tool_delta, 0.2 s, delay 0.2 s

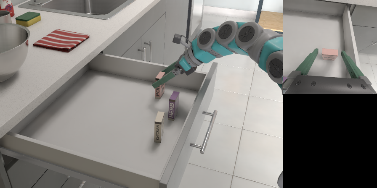R 66 563 955, -67 69 26, 36 0 93, 80. Camera 1403, 0 55 84, 100 0 0

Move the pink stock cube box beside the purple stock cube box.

R500500504499501501460
